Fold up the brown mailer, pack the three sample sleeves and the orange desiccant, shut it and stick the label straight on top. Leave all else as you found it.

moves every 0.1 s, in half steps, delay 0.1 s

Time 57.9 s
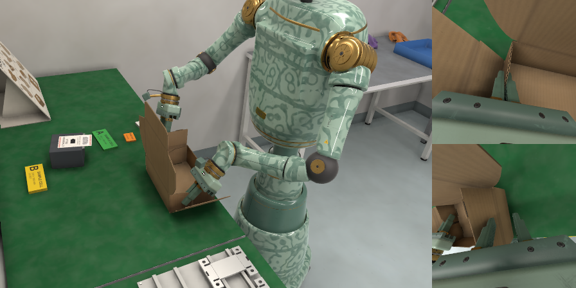C533 R461694556488591460456531584036e495653642 L485713492438571467453500588002e582658478

R515536467507500504500
R510544476511502515500
R505550489516504529500
R500554498517504537500
R499556504517504541497
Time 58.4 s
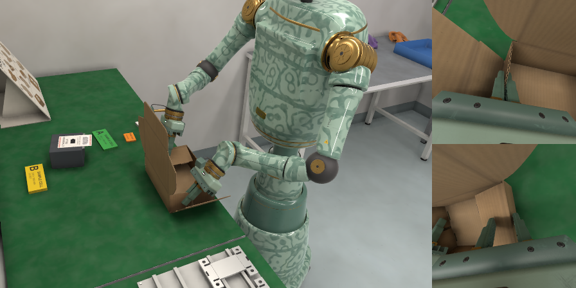C533 R464704547479593470455518587036e498657632 L486713492438571467453500588002e582658478

R499546506513502532500
R500524506506500516500
R496508507501500504467
R496502509
R499500506
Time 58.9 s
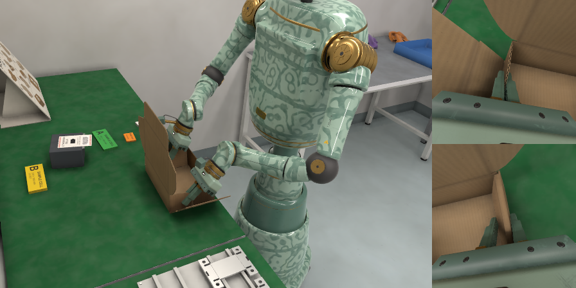C533 R463712548459588478454500589024e503660630 L486713492438571467453500588002e582658478

R499500504
R502500500
R502498499
R499500498494500509497
R493508494485500525500
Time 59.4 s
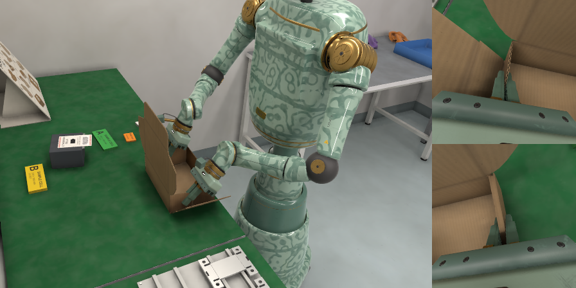C533 R462712549458588479455499589009e503660631 L486713492438571467453500588002e583658478

R493514494483498529500
R499520496490498516505
R500526498
R502530499
R502526499
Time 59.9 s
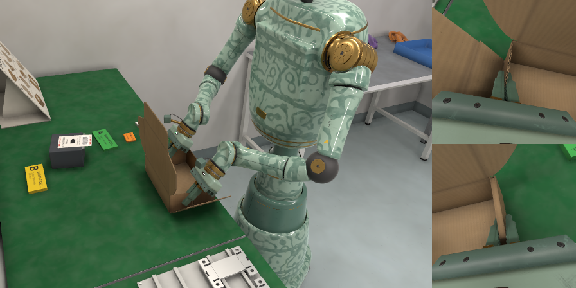C533 R461712548444578472454499589009e506661634 L486713492438571466453500588002e582658478

hold
hold
R502520499499500498510 L500504506500502500520
R502520499499500498503
hold
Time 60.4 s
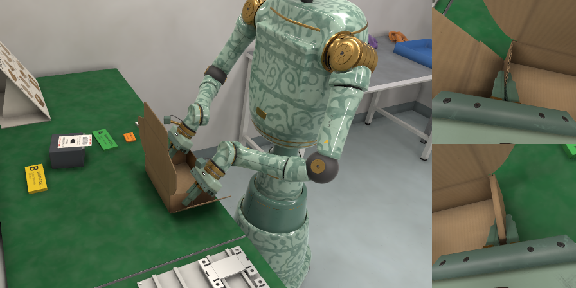C533 R461714548445579472455499589018e506661634 L486713492438571466453500588004e582658478

hold
L506500501
L526476511
L549448518502500500492
R498508500 L557432504508500492500e543488469
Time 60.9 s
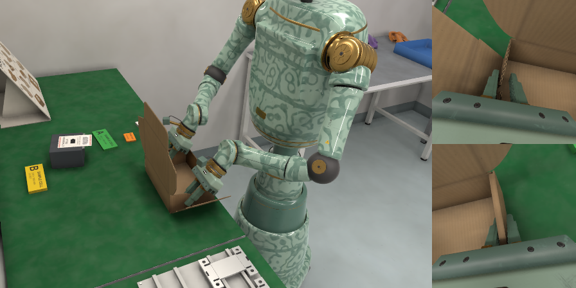C533 R461714548447580472454501589012e506661634 L487712493438571467454500589022e585658477

R496504499499500506496 L556432483516500483500e534472453
L553434468522502479500
L553436460524502477500
L555446452526502480500
R496504499497500503497 L558460442527504482500
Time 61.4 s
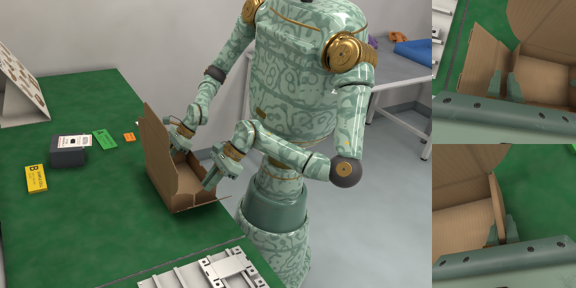C533 R461714548447580472454500589009e506661633 L504692489448583480454493589014e595651465

L558474432528504486500
L553490429529502491500
L540520430525502498500
L524550438519502505500
L509574465511500505500
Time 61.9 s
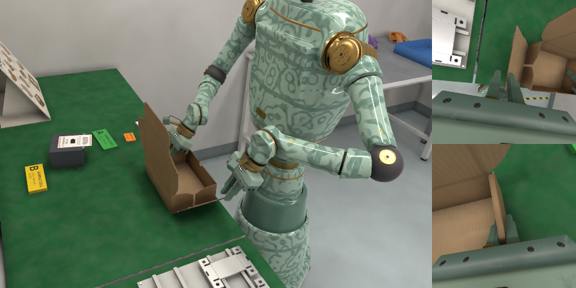C533 R461714548447580472454500589009e506661634 L518688471456590504456475586014e611633451

L497578497503500503506
L480544530
L465500551
L455474555
L453466550500500500506
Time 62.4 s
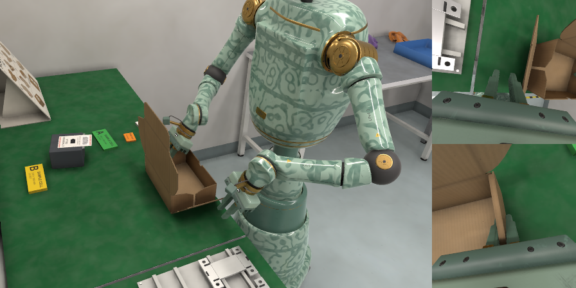C533 R461714548447580472454500589009e506661634 L515701473453588508457469585020e610639455

L447470547501500496500
L442476543501502494506
L438482542504504491500
L440490543507504489504
L450506545505504489500
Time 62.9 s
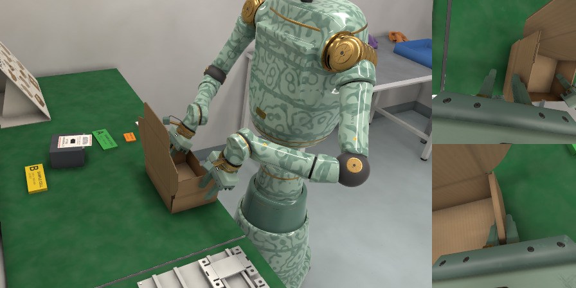C533 R461714548447580472454500589009e506661634 L501694484456589510457470585032e592645460

L457518547502502492500
L469532542499500496500
L477542533492500498500
L487550519477498500500
L494556507462496503497
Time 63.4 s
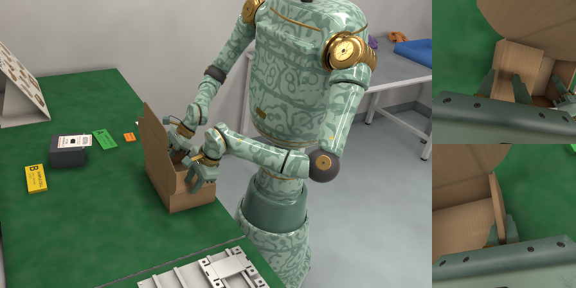C533 R461714549446580473455500589009e506661633 L490698496464593512456472585036e578650468

L500558500454496509497
L502556500458498512500
L503540497475498508500
L505518497491500504466
L505506495
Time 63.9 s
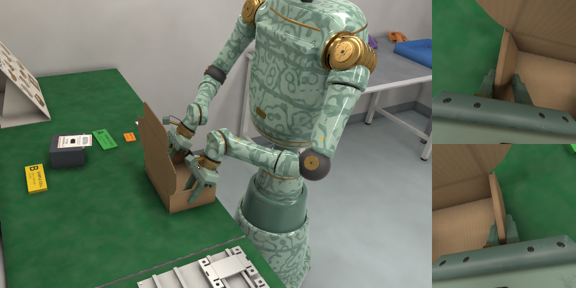C533 R461714549447580473455500589009e506661633 L489712497459589479454499589034e576656477

L505502497
L505502497
L502500499
L500500506
L499500504498502501497
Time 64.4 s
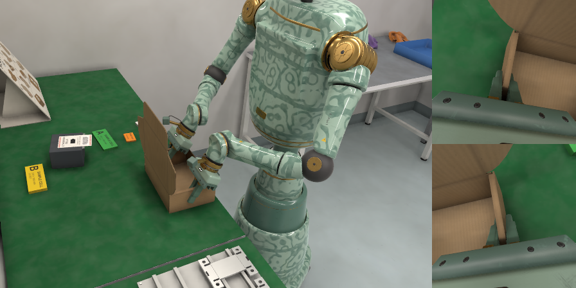C533 R461714549446580473455499589009e506661634 L490712494458588478453500588009e578656476

L495506503492502517500
L489512501486502532500
L493520502488502524505
L499528504
L500530506
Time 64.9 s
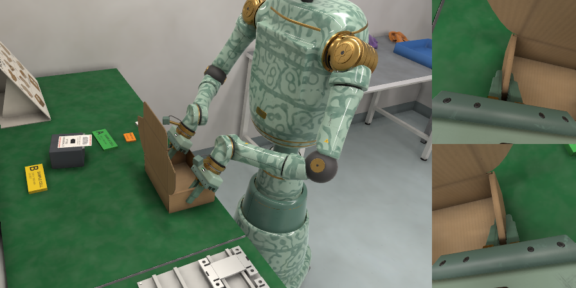C533 R461714549446580473455499589009e506661633 L488712494446579471453500588009e581657477

L500532506
L500528506
hold
hold
R501504494495498503503 L500522506500502500510
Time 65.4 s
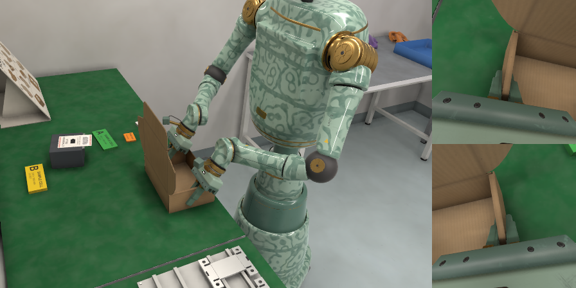C533 R461714549446580473455499589009e506661633 L489714494446579471453501588010e581658477

L500522506500502500503
R500502498497500503500 L500514506e499498496
R503496503 L500500506499502504500
R505494505498502501488 L500494508499502504487
L500494506
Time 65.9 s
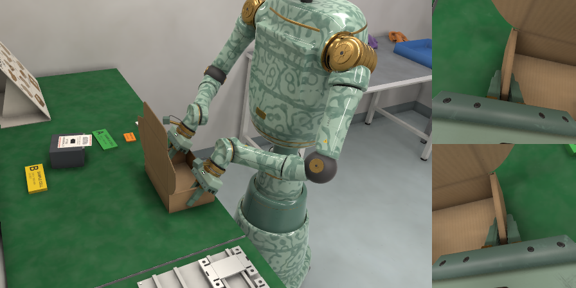C533 R461714549446580473454500589013e506661634 L489714494447580473454500589013e581657476

hold
hold
R497496487 L495496497
R486490472498498500500 L484490482500500502500
R473490452e476492457 L472490462
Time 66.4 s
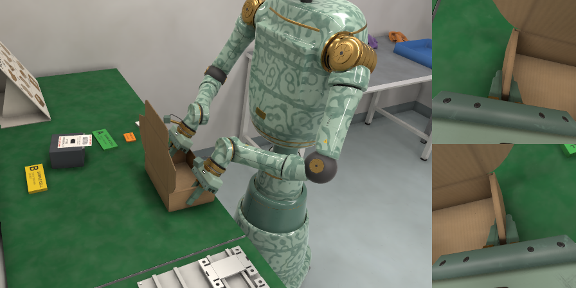C533 R461713549445579473455499589009e506661634 L488713494446579471454501589009e581657476

R461494433498496500500 L462494445501498502500
R458500430 L461500443
R467504442498496500500 L468506455
R483504463498498500519 L480506474500500502519
R496502483 L492502492
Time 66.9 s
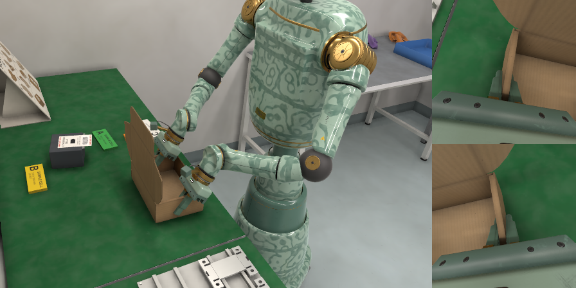C533 R450713534445579472453499588009e500659619 L479713480446579470452500588009e575653473

R499500498
hold
R509478506 L509480504
R523442514 L524444512e522492479
R531428518e501502529 L533426518e525488475
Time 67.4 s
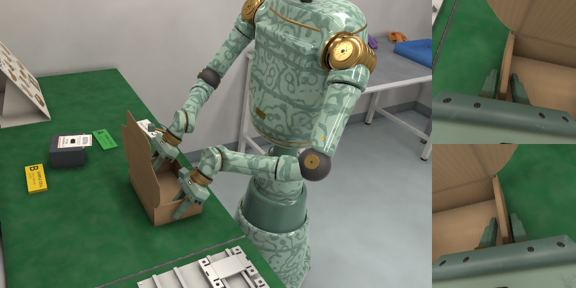C533 R450711532445579471453500588028e500659618 L479712479446579470453500588028e576652472

R527436515 L529438515
R521450514 L524452512
R519454513 L522454512
R517452533500496492540 L531452508501496494508
R513450573499492477540 L549450500506490483500
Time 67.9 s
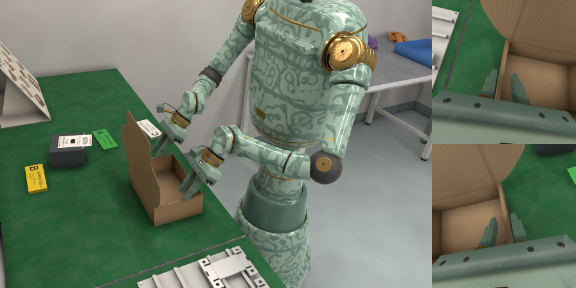C533 R457695536446579470453500588028e501660623 L486695483445578471453500588028e581651468

R506450600501488469540e475474591 L565458496509488473500
R505450611505488470518e468460597 L577470490510488467500e512490484
R508450609509490473500 L582478485513492466500e516484477
R508448607513492474500 L582480483515498467500
R510448610518494476500 L581480487518502467500
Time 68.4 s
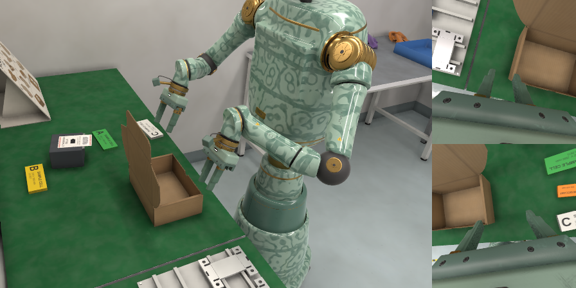C533 R460681562468589468446511584086e496652646 L504684481467591474446505584036e586648463

R509446612522496477500 L579480489522502468500
R510446610522500477500 L581478487525504467500
R510446608524504477500 L585474488527506466500
R512444608526508478500 L568478492521506474500
R516442609528512478500 L532488498512502486500
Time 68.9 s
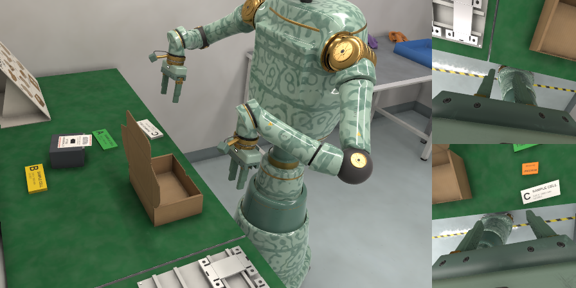C533 R463666591489598485446507584086e488630667 L526678478494600495451502587036e594637453

R514454584523510483500 L508496500
R504478540511504490500
hold
hold
R502500500
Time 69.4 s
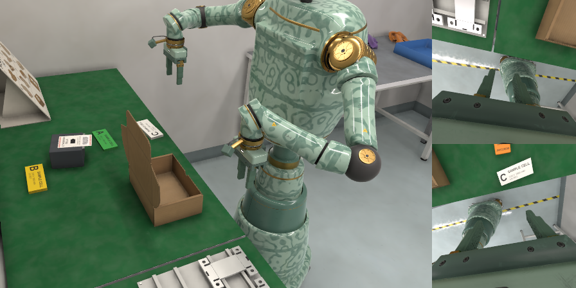C533 R465657608500600499452500588086e488614676 L530677478500600500452500588036e596634451

B501499501
B504497506
B508495512
B512492518
B516489523
